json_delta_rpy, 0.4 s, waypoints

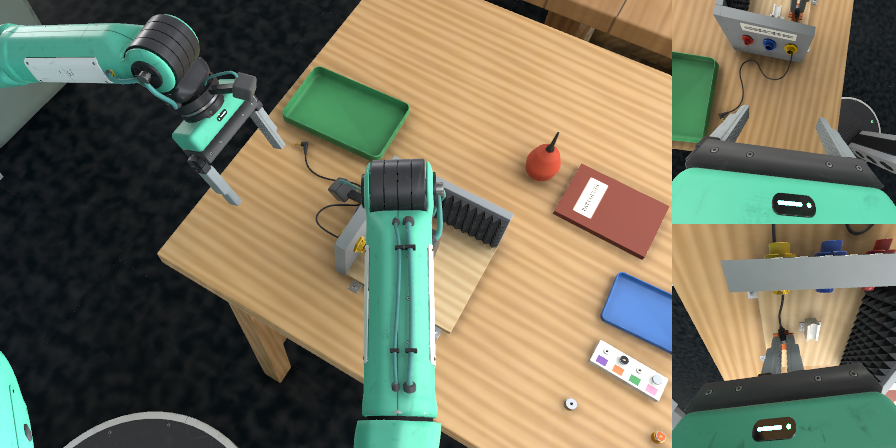R 634 144 55, 9 -9 -99, 70 71 0, 8. L 480 343 124, 31 -40 -86, -80 -60 -1, 100. Camera 430 -153 883, 15 43 -89, 93 -37 -2

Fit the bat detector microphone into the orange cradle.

{"right": {"position": {"x": 14.9, "y": -21.0, "z": -3.7}, "rotation": {"roll": 4.7, "pitch": 5.0, "yaw": -7.3}, "grip": 0.00}, "left": {"position": {"x": 0.1, "y": 0.0, "z": 0.0}}}
